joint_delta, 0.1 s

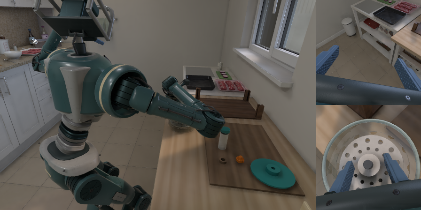R joints 58 48 -66 126 -142 88 68, 476 -167 119, 60 2 -80, 3 -100 0, 58. L joints -8 79 72 135 -92 94 13, 339 386 443, 88 2 -47, -16 -93 -33, 110. Torso joints 330. Base. Camera -329 -717 590, 67 61 -43, 68 -74 1

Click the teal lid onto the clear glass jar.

R530502527512543538498514 B500500500
